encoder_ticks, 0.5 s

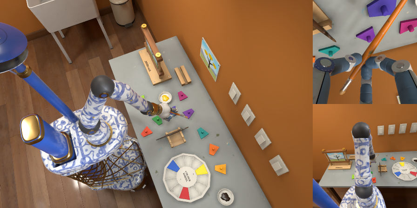R joints 3 21 -4 138 -18 -17 -30, 516 -40 927, 61 -1 -79, 59 67 45, 4, tips 0 -14 145, 5 7 142, -6 6 142. Torso joints 555. Base. Camera 310 -584 2285, 9 42 -90, 93 -36 -8
2087,2290,2000,3616,1842,1851,1707,4,0,-14,145,5,7,142,-6,6,142,555,0,0,2048

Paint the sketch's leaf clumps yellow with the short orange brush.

2319,2394,2211,3656,1624,1542,2107,6,0,6,134,-11,-7,128,11,-7,129,556,0,0,2048
